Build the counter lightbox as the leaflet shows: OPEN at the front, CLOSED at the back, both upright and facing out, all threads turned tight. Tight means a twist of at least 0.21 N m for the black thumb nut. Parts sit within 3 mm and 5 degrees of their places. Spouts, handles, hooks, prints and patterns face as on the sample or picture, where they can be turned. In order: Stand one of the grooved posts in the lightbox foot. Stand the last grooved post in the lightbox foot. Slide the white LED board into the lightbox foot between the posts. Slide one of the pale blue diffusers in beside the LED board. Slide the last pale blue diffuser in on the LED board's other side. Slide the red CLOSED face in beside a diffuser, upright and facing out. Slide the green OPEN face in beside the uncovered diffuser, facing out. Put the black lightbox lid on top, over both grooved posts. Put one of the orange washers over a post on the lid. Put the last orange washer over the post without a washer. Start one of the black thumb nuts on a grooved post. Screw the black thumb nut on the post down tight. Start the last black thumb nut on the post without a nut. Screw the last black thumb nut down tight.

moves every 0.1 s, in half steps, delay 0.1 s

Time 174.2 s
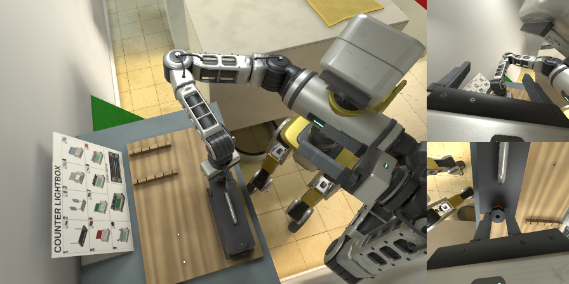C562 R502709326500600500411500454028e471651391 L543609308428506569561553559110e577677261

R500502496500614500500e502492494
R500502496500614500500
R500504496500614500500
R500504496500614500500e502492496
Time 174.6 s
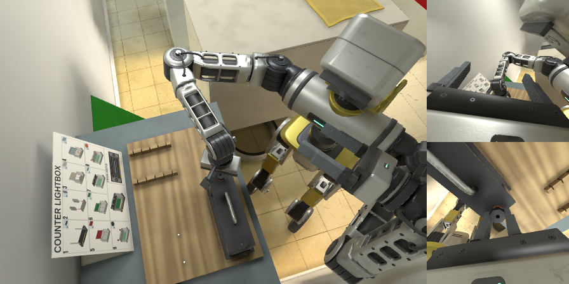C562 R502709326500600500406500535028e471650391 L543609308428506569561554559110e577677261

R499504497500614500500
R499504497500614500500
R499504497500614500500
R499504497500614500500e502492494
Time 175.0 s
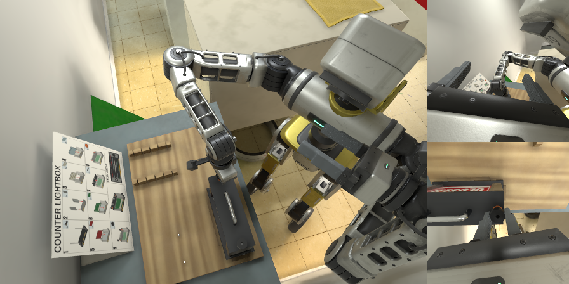C562 R502709326500600500463500593028e471649391 L544609308428506569561553559110e577677261

R499504497500614500500
R499504497500610500500
R498504499500590500500
R498504499500564500513e503492499
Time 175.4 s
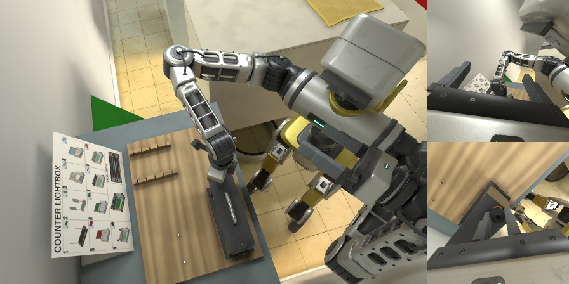C562 R502709325500600500543500590028e472647390 L543609308428506569561553559110e577677261

R498502499500534500500
R498502499500512500500
hold
R500500500
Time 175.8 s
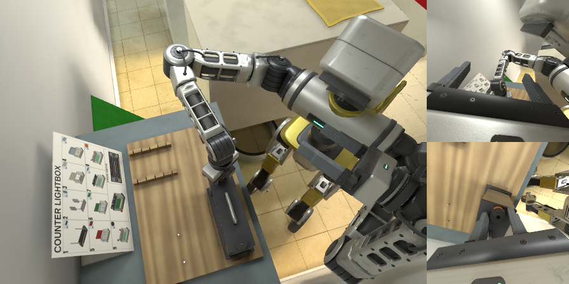C562 R502709325500600500568500573041e472646390 L543609308428506569561553559110e577677261

hold
hold
R500500500500454500500
R500500500500408500500
R500500500500388500500
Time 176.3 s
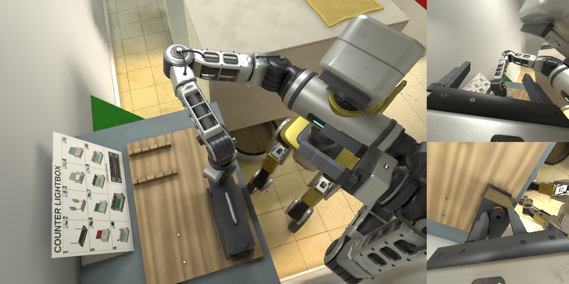C562 R502709325500600500550500587041e472647390 L543609308428506569561553559110e577677261

R500500500500386500500e499502502
R502500501500386500500
R502498501500386500500
R500500500500386500500
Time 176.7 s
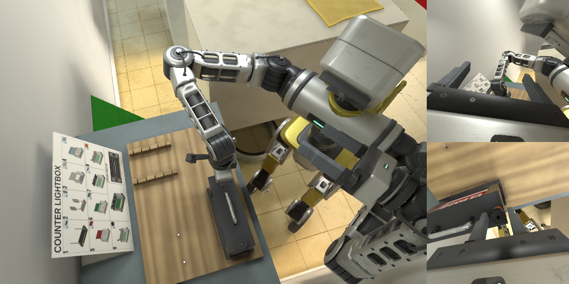C562 R502709325500600500470500595041e472648390 L543609308428506569561553559110e577677261

R498500499500386500500
R500500500500386500500e499502502
R500500500500386500500
R500500500500386500500
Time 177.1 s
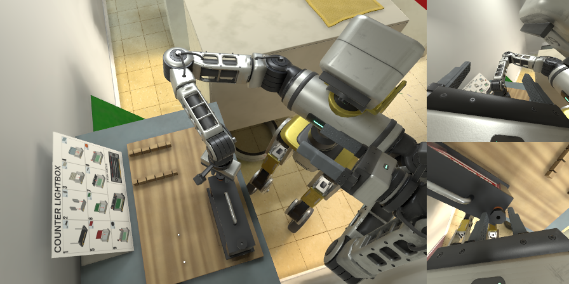C562 R502709325500600500409500542041e471650390 L543609308428506569561553559110e577677261

R500500500500386500500
R500500500500386500500
R500500500500386500500e500500500
R500500500500386500500
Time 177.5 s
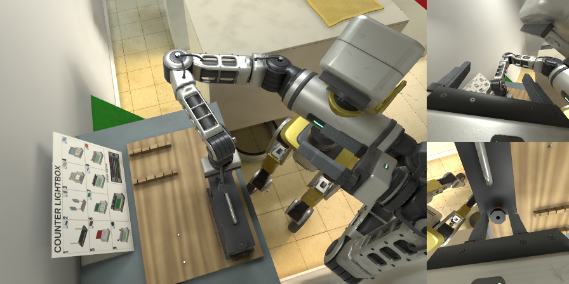C562 R502709325500600500408500461041e471652390 L543609308428506569561553559110e577677261

R500500500500386500500
R500500500500386500500
R500500500500386500500
R500500500502386501500e499502497
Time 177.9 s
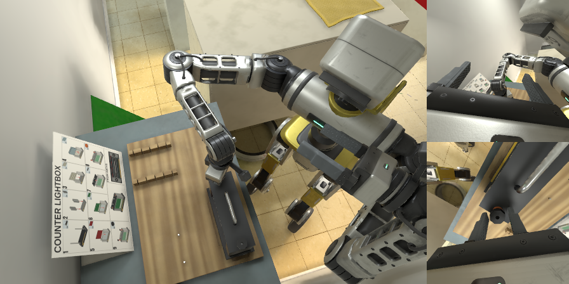C562 R502709325500600500467500406041e471652390 L543609308428506569561553559110e577677261

R500500500500386500500
R500500500500386500500
R500500500500386500500
R500500500500386500500e502502496
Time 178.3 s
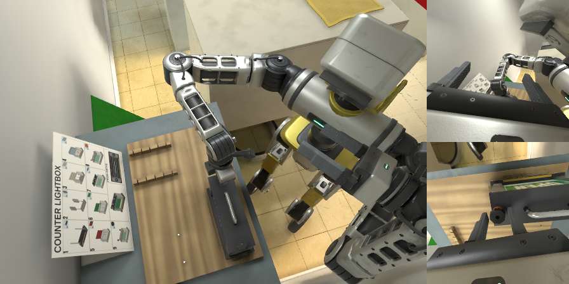C562 R502709325500600500557500418041e471654390 L543609308428506569561553559110e577677261

R500500500502386501500
R500500500502386501500
R500498500500392500500
R500500500501424498500e499500502
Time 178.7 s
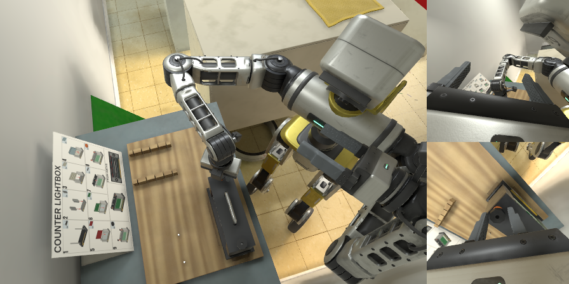C562 R502709325500600500597501476041e471655390 L543609308428506569561553559110e577677261

R500500500500460500500
R500500500500484500500
R500500500
hold
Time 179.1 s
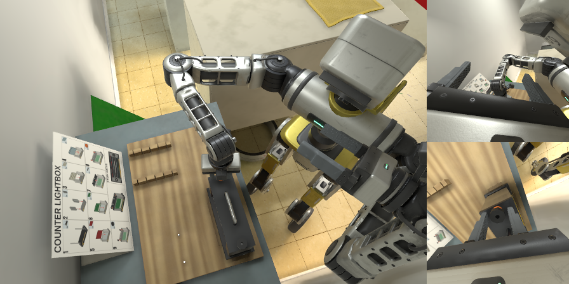C562 R502709325500600500600500504041e471655390 L543609308428506569561553559110e577677261

R500500500500502500460
hold
hold
hold
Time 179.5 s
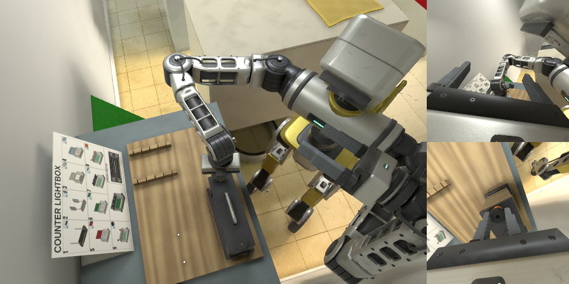C562 R502709325500600500600500503029e471655390 L543609308428506569561553559110e577677261

hold
hold
R500500500500546500500
R500500500500592500500
R500500500500612500500e502490501
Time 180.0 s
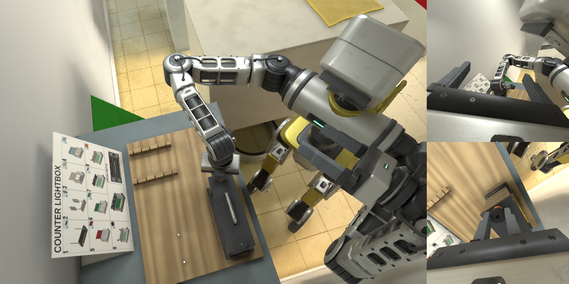C562 R502709325500600500598500481028e471655390 L543609308428506569561553559110e577677261

R500500500500614500500
R500500500500614500500
R501500498500614500500
R501500498499614502500
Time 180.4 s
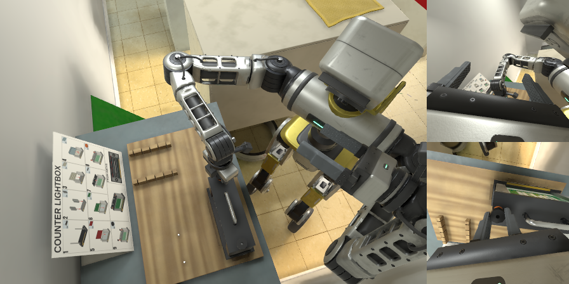C562 R502709325500600500553500415028e471654390 L543609308428506569561553559110e577677261

R501502498499614502500e500490500
R501502498500614500500
R501502498500614500500
R501502498500614500500
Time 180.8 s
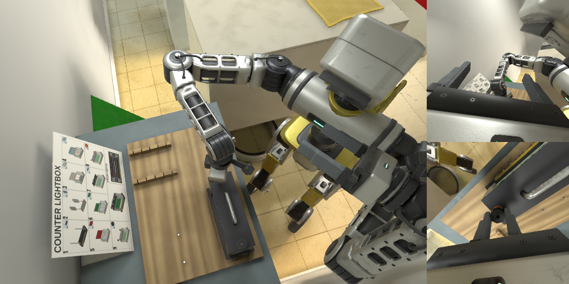C562 R502709326500600500472500404028e471652390 L543609308428506569561554559110e577677261

R501502498500614500500
R501502498500614500500e503488499
R501502498500614500500
R502502496500614500500
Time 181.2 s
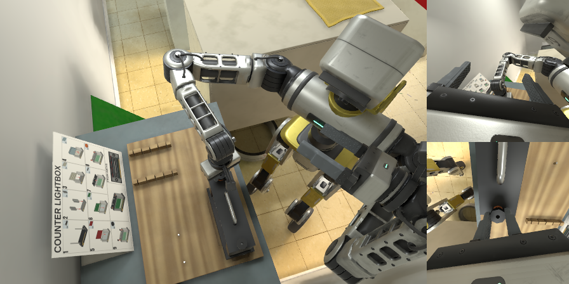C562 R502709326500600500410500456028e471651390 L543609308428506569561553559110e577677261

R502502496500614500500
R501502498499614502500
R499502497499614502500e502492496
R499502497500614500500
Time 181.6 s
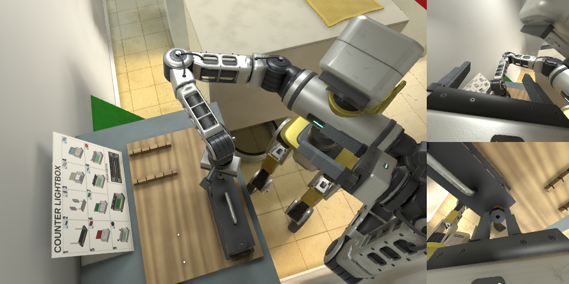C562 R502709326500600500411500546028e471650391 L543609308428506569561553559110e577677261

R499502497500614500500
R499502497502614501500e502490496
R499502497502614501500
R499502497502614501500
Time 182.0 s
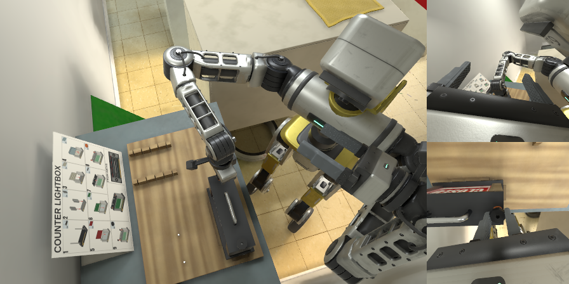C562 R502709326500600500465500593028e471649391 L543609308428506569561553559110e577677261

R499502497502614501500
R499502497500614500500e503488499
R498502499500608500500
R498502499502576501500
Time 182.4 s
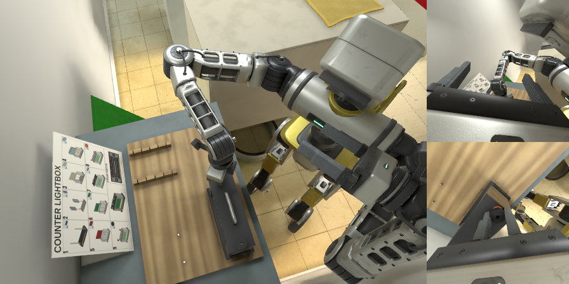C562 R502709325500600500545500589028e472647391 L543609308428506569561553559110e577677261

R498502499502540501512
R498502499500516500500
hold
hold
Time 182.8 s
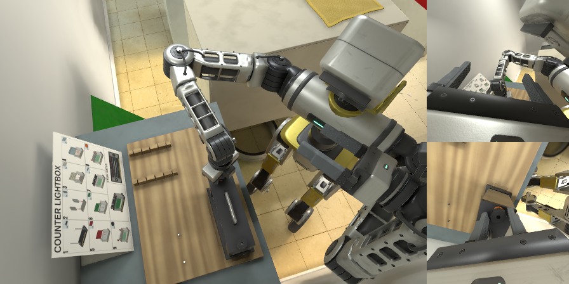C562 R502709325500600500568500573040e472646390 L543609308428506569561553559110e577677261

hold
hold
R500500500500454500500
R500498500500408500500
R500498500500388500500
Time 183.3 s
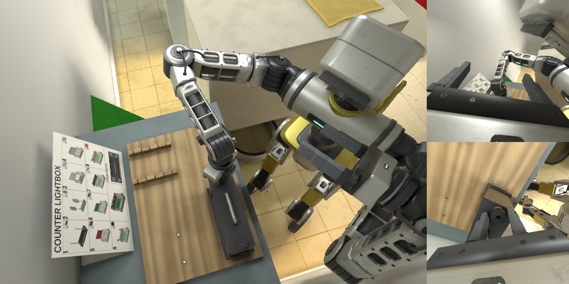C562 R502709325500600500550500587040e472647390 L543609308428506569561553559110e577677261

R500500500500386500500e500506496
R500500500500386500500
R500500500500386500500
R500502500500386500500e500504500
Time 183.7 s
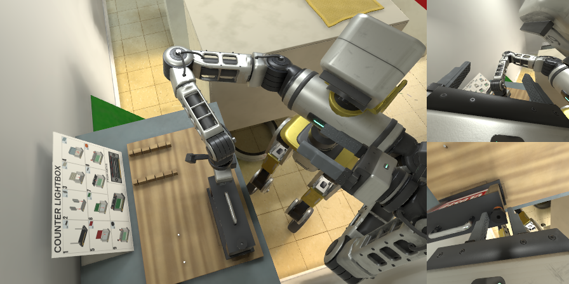C562 R502709325500600500470500595040e471648390 L543609308428506569561553559110e577677261

R500500500500386500500
R500498500500386500500
R500500500500386500500
R500500500500386500500e500502500
